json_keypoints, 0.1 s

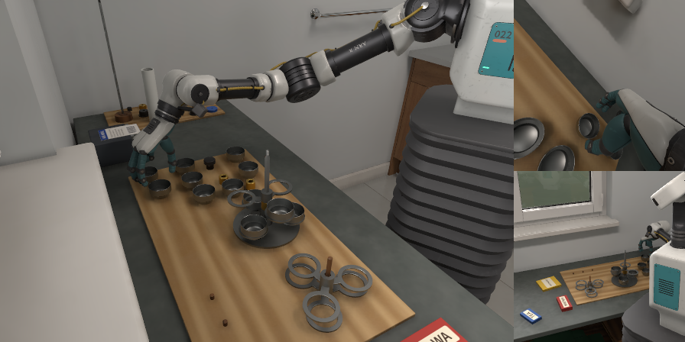R 503 -649 851, 0 0 -100, 97 -25 0, 65, tips 15 7 125, 24 87 126, 6 87 125, -10 40 66, -22 40 59. Base. Camera 1007 -39 1320, -72 -46 -52, -53 85 0
{"arm": {"points": [503.0, -649.4, 971.4, 461.4, -638.8, 851.5, 543.9, -659.9, 851.3], "thumb": [15.0, 6.6, 124.5], "index": [24.0, 86.6, 125.7], "middle": [6.5, 86.8, 125.1], "ring": [-9.8, 40.1, 66.0], "little": [-21.7, 39.5, 59.0]}, "base": [0.0, 0.0, 0.000]}

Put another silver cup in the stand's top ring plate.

{"arm": {"points": [502.9, -649.1, 970.1, 461.0, -638.3, 850.3, 543.9, -659.8, 850.0], "thumb": [15.1, 6.6, 124.6], "index": [24.0, 86.5, 125.7], "middle": [6.5, 86.9, 125.1], "ring": [-9.9, 40.1, 65.6], "little": [-21.5, 39.5, 59.0]}, "base": [0.0, 0.1, 0.000]}
